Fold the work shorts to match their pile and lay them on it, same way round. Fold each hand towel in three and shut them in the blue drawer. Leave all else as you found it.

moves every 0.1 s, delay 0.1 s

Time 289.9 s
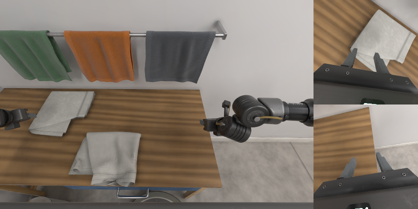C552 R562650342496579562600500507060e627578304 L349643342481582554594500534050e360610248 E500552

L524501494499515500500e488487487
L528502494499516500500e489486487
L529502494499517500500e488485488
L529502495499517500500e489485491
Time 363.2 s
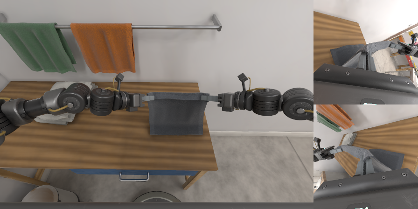C552 R548619354426547547567553553003e646569282 L495619354575547547567447448003e381588306 E500552

R501521522492501500500 L500520522493500500500e509498507
R501520521493500500500 L501520521493499500500
R501520521493500499500 L501521520493499500500
R501520521493500500500 L500521521493500500500
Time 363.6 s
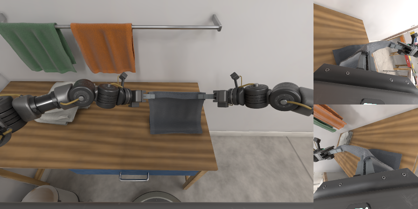C552 R549628363426552542567558547003e641572289 L495628363574552543567442453003e385589309 E500552

R500520522493500500500 L500521522493500500500
R501521521493500500500 L500520522493500500500
R501521521493501500500 L501520521492500500500
R501519520494501500500 L501519520493499500500
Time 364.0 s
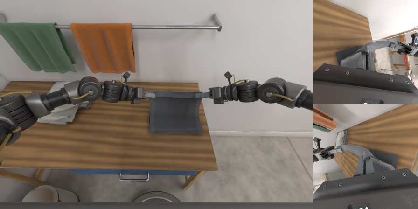C552 R549636371425556537567562541003e635575296 L496636371575555537566438459003e391590312 E500552

R501516517494500500500 L500517517494499500500
R501512513496500499500 L500512512496500500500
R500506507 L499506507498500500500
hold
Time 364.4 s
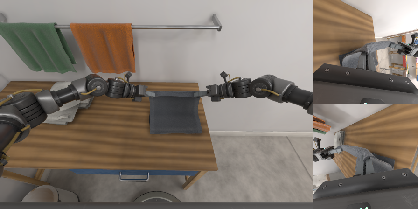C552 R549641377426558533567564537003e629577301 L496642377575558533567435463003e396590314 E500552

hold
hold
hold
hold
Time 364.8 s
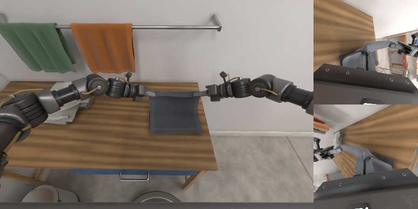C552 R549641377426558534567564538003e629577302 L496641377575558534567435463003e396591315 E500552

hold
hold
R500503495498500501500 L500503495498500500500
R501507490496500501500 L501507490497500499500
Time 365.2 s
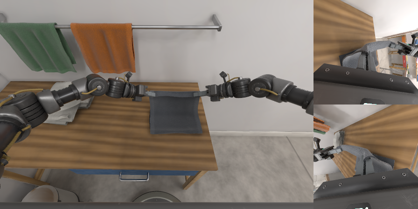C552 R549642376426558533567564537003e629577301 L496642377575558533567435463003e396591314 E500552

R501513483495500502500 L501512483495500499500e496505496
R501515479494500502500 L501515479494500498500
R501517477493499502500 L501516477493501498500
R501516477493499502500 L502517477493501498500
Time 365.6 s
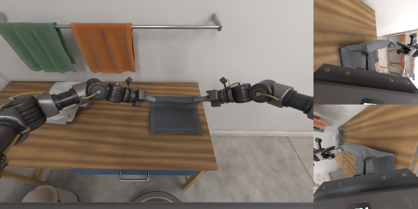C552 R549647369424559528565569532003e631579299 L496647369576559528565431468003e394593312 E500552

R502517477493500502500e504504494 L501517477493501498500
R502518476493500502500 L501517477492500498500
R501516477493499502500 L501516476492500498500
R501517476492499502500 L501517476493501498500
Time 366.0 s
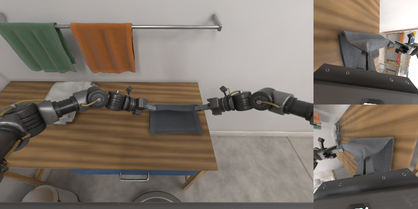C552 R550654360423559522563573526003e633582296 L497654360578559522563427475003e393598309 E500552

R501517476492499502500 L501518476493501498500
R501517477493500502500 L501516478493501498500
R501517476493500502500 L501516477493501499500e498507493
R502516477493500502500 L501516477493501499500e498507493
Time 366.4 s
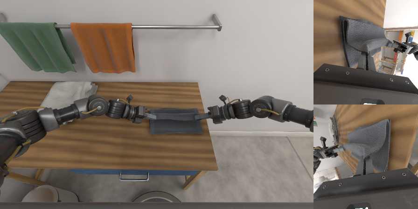C552 R550661350421559516561577519003e634585293 L497661350579559515561423481003e393602305 E500552

R502516476493499502500 L501517476493500498500e499509492
R501516478493499502500 L501516477493500498500
R501514481494500502500 L501513481494500498500
R500510486496500501500 L501510486495500499500
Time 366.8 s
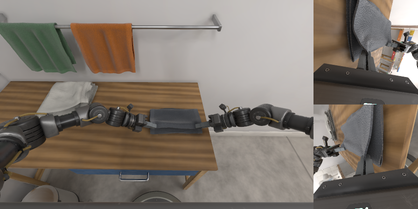C552 R551667341419558509559580512003e634588290 L498667342581559509559420487003e392606302 E500552

R501505492 L500505493
R500502497499500500500 L500502497
hold
hold
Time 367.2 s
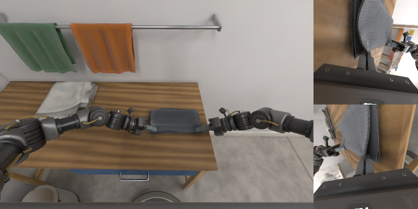C552 R551669339419558508559580510003e634589289 L498669340581558508559420489003e392607301 E500552

hold
R500499500
R500499500500500500519 L500499500500501500519
R500497501501499500500 L500497500501501500500
R500497501 L500497500
R500497501 L500498500
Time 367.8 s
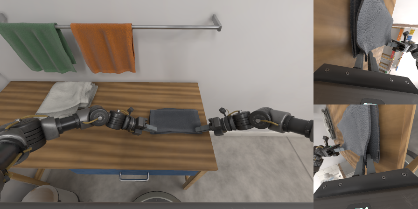C552 R551668340419558508559580512021e634588289 L498668340581558508559420488021e392606302 E500552

L500499500
hold
R503500500 L497500500
R511500500 L489500500
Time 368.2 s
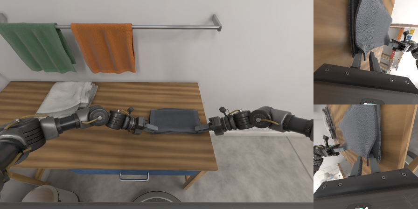C552 R551668340419558508558580512022e635588289 L498668340581558508559420488021e392606302 E500552

R518499499 L482499500
R520498499 L479498500
R519498500 L481498500
R517497501501500499500 L483498500501500500500
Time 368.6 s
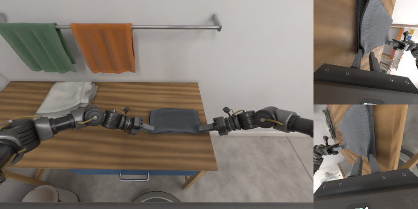C552 R558667340419558508559580512022e637586287 L491667340581558508559420488022e387604299 E500552

R515496501502500499503 L485496500502500500504
R514493501503500499500 L486493501503500501500
R512489501504500499503 L487489501504500501505
R512485501504500498500 L488485502504500501500
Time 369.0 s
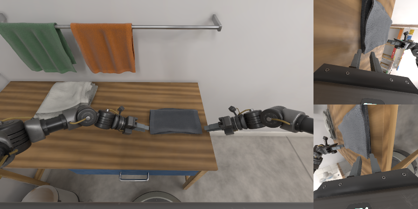C552 R564665340420559510560579514027e640583285 L485665340580559510560421486027e382602297 E500552

R510482501504500498500 L489482502504500501500
R509479502505501499500e511484492 L491479502505500502500e487485500
R507480502504501499500 L493481501504500502500
R505488501 L496488501
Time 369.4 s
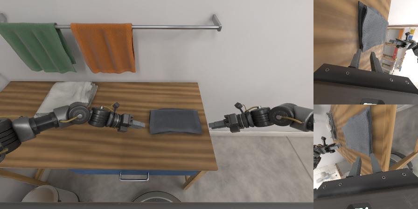C552 R568658341421560515561577518027e644578281 L481658341579560514561423481027e377597297 E500552

R501496500501500500503 L499496500500500500503
hold
hold
hold
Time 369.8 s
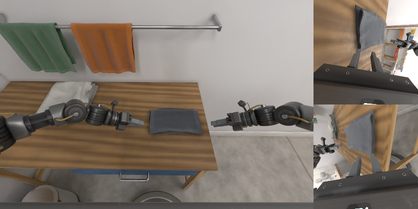C552 R569656341421560516562576519030e645577281 L480656341579560514562424480030e376596297 E500552

hold
R491494504503500500500 L491494504504500500500
R482486510507500500500 L481486509508500500500
R469477516512500499503 L468477516513499500503
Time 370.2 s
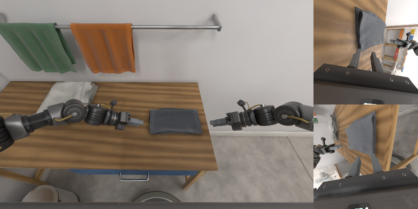C552 R565654343421559518562576523030e644577281 L477654343579559517562425477030e373595295 E500552

R460471520516500499505 L461471520517499500504
R455469523519500499500 L456469524519499501500
R455471525519501499500 L456470525519500501500
R457474525518501499500e486506519 L458474525518500500500
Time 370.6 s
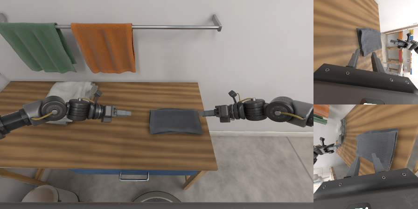C552 R549642352422554532563567539035e641579286 L461642352578554532563433460034e363587288 E500552

R457476526519501499504e483508521 L458477526518499500505e481484482
R457480527519501499500e479511523 L458481527519499500500
R456484526519501500500e476515522 L458484527519499501500
R457488527518501500500 L459490527518499501500
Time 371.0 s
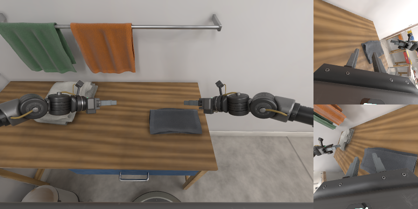C552 R532634362423545545564554554039e633582295 L444634362577545545563446445039e356582281 E500552

R456491528519501500500 L459492529519499500500
R457494528519501499500 L461495530519499500500
R458495529520501499503 L461495531520499500503
R457494530520501500500 L461495532520498500500
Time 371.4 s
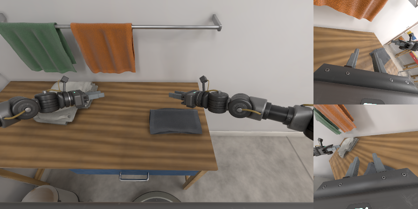C552 R514631373424532556565538566039e620591303 L427631374577531556564463433039e355583278 E500552

R457494530520501500504e457521518 L462496531519498500504
R457495531520501500500e453519518 L462496532519499500500
R457495532520502499500e450518517 L462495534520499500500
R457497532519502500500e446518514 L462496536520499500500
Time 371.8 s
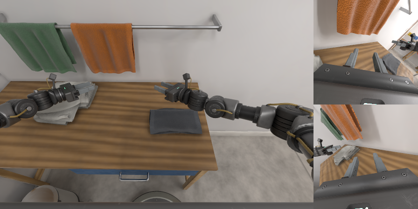C552 R497628386425516564566518573043e601599310 L412629387576515563565482426043e359588282 E500552

R459496532519501500500 L464497535519498500500
R466497527516501500500 L470497529516498500500
R476498519512501499500 L479498521511499500500
R488499509507501500500 L489498511506499500500
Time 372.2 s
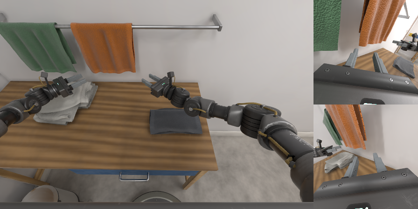C552 R483627396426502567567502574043e582604314 L400629398575501566566499425043e371595292 E500552

R496499503 L497498504
hold
hold
hold
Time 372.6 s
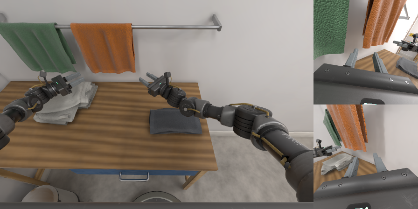C552 R481627397426500567567500574043e579605314 L399628399575500567567500425043e372595294 E500552

R501501500 L500500499
R501501497 L500500497 B503500500
R501500493 L500500493 B506500500
R500500491 L500500491 B509500500
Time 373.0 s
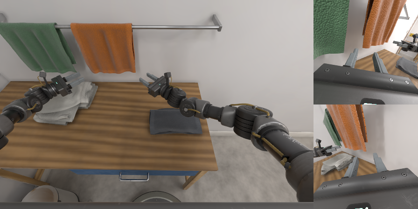C552 R482627396426500567567500574043e580605314 L399628398575500567567500425043e371595293 E500552

R500501490 L500501489 B511500500
R499500486 L500500487 B514500500
R500500485 L500500485 B515500500
R500500485 L500500484 B515500500
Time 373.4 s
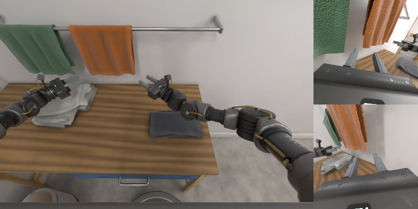C552 R482627391426500567567500574043e583606312 L399628393575500567567500425043e366595286 E500552

R500500485 L500500485 B515500500
R500499485e507500498 L500499486 B514500500
R501500488 L500499488 B512500500
R501500491 L500500490 B509500500
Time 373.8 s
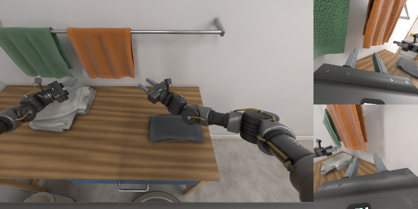C552 R482627385426500567567500574043e586607311 L399628387574500567567500426043e362595281 E500552

R500500493 L500500493 B507500500
L501499495
L500499498
hold
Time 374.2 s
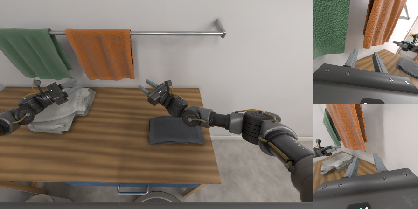C552 R482627384426500567567500574043e587607310 L399628385575500567567500425043e361594279 E500552

R500499499
hold
hold
R494499506 L508499504500502500500
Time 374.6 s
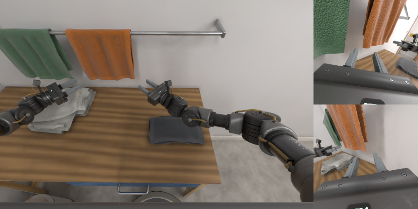C552 R482627384426500567567500574043e587607310 L399628385575500567567500425043e361594279 E500552

R488498511 L515498508500504500500
R485497514 L518498512500505500500
R486498514 L517499513500504500500
R486498513 L515499514500504500500
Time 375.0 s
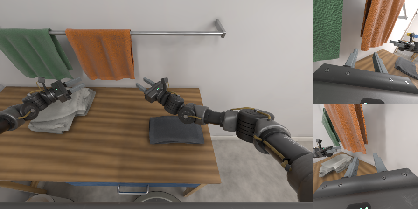C552 R477626388426500567567500574043e580607312 L405628389578500562562500422043e365595285 E500552

R485499513 L514499514500505500500
R486499513 L512499515500505500500
R485499513 L511500517499504500500
R485500513 L509500519500503500500
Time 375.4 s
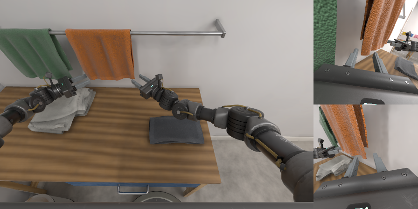C552 R471626394426500567567500574043e572606314 L410627396582499557557500418043e372595294 E500552

R486501513 L508500519
R486500513 L508500519500501501500
R487499513 L507499518
R491499508 L505499512
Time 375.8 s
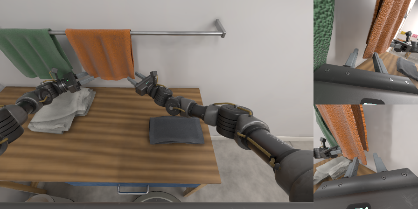C552 R465626399426500567567500574043e563605315 L413627403583500555555500417043e383594304 E500552

hold
L500500500
hold
hold
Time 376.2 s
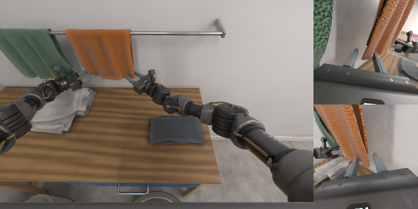C552 R464626400426500567567500574043e561605316 L413627404583500556556500417043e385594306 E500552

hold
hold
hold
hold
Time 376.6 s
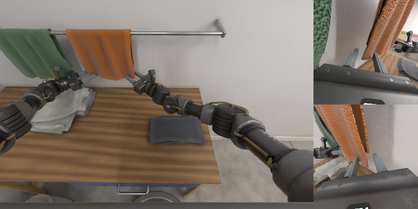C552 R464626400426500567567500574043e561605315 L413627404583500556556500417043e385594306 E500552

hold
hold
hold
R500500500
hold
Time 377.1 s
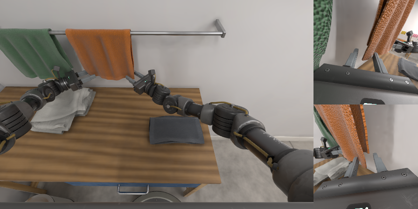C552 R464626400426500567567500574043e561605315 L413627404583500556556500417043e385594306 E500552

hold
hold
R500500500500500500492 L500500500500500500492
hold
hold
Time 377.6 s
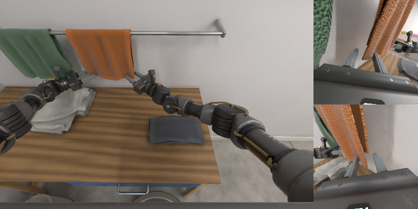C552 R464626400426500567567500574035e561605315 L413627404583500556556500417036e385594306 E500552

hold
R500499499500500500491 L500499500500500500491
hold
hold
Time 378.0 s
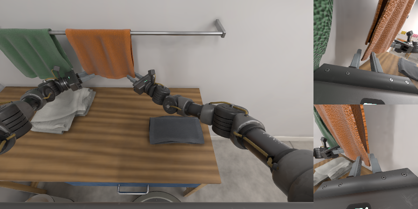C552 R464626400426500567567500574026e561605315 L413627404583500556556500417026e385594306 E500552

hold
R501500500500500500491 L501500499500500500490
hold
R500500500 L500500500
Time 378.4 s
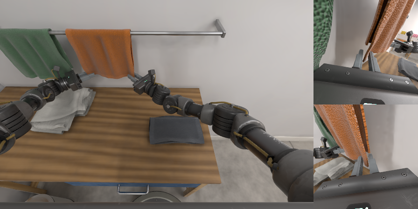C552 R464626400426500567567500574017e562605315 L414627404583500556556500417016e384594305 E500552

hold
R500500500500500500491 L500500500500500500492
R501500500500500500491 L500500500500500500492
R500500500500500500495 L500500499500500500495
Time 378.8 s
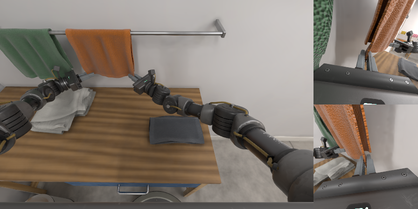C552 R464626400426500567567500574007e561605315 L413627404583500556556500417007e385594306 E500552

hold
hold
hold
hold
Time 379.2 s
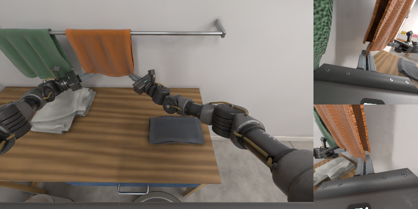C552 R464626400426500567567500574003e561605315 L413627404583500556556500417003e385594305 E500552

hold
hold
hold
hold
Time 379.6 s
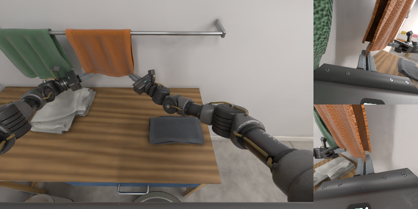C552 R464626400426500567567500574003e561605315 L413627404583500556556500417003e385594305 E500552

hold
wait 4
R501495492 L500495491500499500500
R502490483e517498502 L500490481500498500500
R502484472e525497502 L498482467500496500500
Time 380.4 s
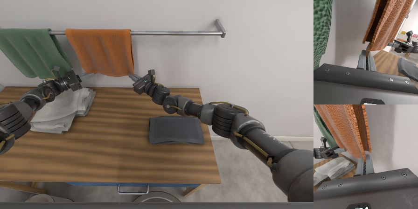C552 R464625398426501568568501574003e564605315 L413627402583500556556500417003e377594299 E500552

R501478465501499500500 L498476459500496500500
R502475463 L498472455500496500500
R503472464 L499470457501496500500
R502471467 L500469461501496500500e467478458
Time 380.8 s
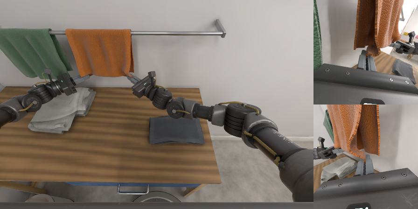C552 R465617385426500567567500574003e575604316 L413617387579500561561500421003e358588280 E500552

R502469469 L500468465501495499500e472475463
R502468473 L500466469500496499500
R502466475e511490505 L500466472500497500500
R501463478e508486507 L500461475
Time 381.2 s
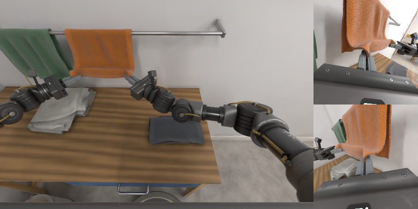C552 R466604373426500567567500574003e581601316 L413604373575500566566500425003e348578266 E500552

R501462479e506485507 L501460478
R502459480e505484508 L501458479
R502457479e504482509 L502456479
R502453480e502478511 L502454480
